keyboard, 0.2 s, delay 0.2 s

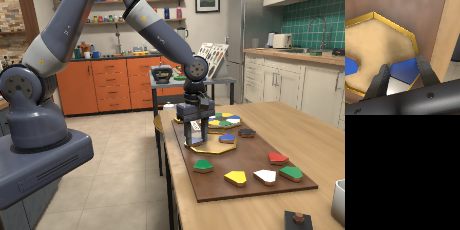R 60 311 708, 1 100 0, -88 1 -48, 48. Base. Camera 348, -2 30 95, 100 5 0

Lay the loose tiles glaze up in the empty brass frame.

> z15
